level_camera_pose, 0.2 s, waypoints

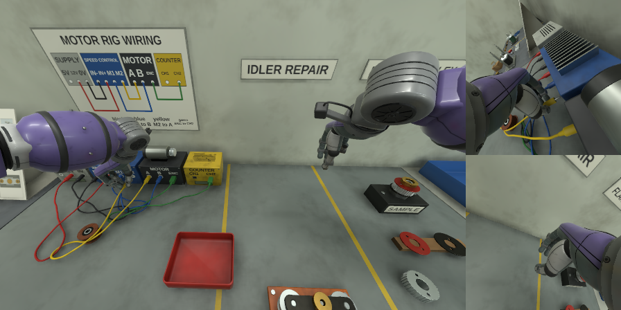R 239 251 322, 0 100 0, 33 0 94, 26, tips 15 26 124, 23 67 125, 6 67 125, -10 40 66. L -367 394 369, 0 100 0, 100 0 3, 7, tips 15 -34 124, 24 -56 125, 6 -54 125, -10 -42 56. Base. Camera 444, 0 59 80, 100 0 0
R560563330500600500533500594026t500500500i500500500m500500500r500500500 L408598342500600500600500503007t500500500i500500500m500500500r500500500 B500500500

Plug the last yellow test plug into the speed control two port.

R559563331500600500534500594026m501501500 L408598345500600500600500503000t501489496i499505498m499505498r500501500 B500501500
